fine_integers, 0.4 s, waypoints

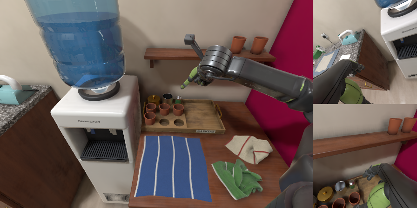R 501 -409 252, 53 18 -83, 33 -95 0, 71, tips 15 4 125, 24 89 126, 6 90 125, -10 40 66, -21 39 60. L 427 283 255, 0 0 -100, -100 0 0, 96, tips 15 12 123, 21 -106 124, 4 -106 125, -13 -107 122, -28 -104 102. Base. Head -28 38. Camera 98 -41 554, 69 -37 -62, -47 -88 0
50062,-40890,25235,-28723,-4826,-8871,7057,1493,422,12455,2392,8946,12552,602,9010,12499,-973,3984,6588,-2108,3908,5989,42689,28340,25520,22200,-22199,-17,9600,1503,1197,12309,2111,-10564,12424,398,-10618,12530,-1255,-10692,12154,-2815,-10436,10223,0,0,0,-4881,6648

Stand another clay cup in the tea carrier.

47350,-53879,34597,-28846,-3242,-9887,7178,1493,321,12455,2389,8967,12551,601,9032,12500,-976,3990,6530,-2151,3972,5924,42675,28315,25531,22198,-22197,-22,9600,1500,1195,12310,2112,-10564,12424,398,-10617,12530,-1257,-10692,12154,-2816,-10435,10223,-2,-4,3,-4884,6664
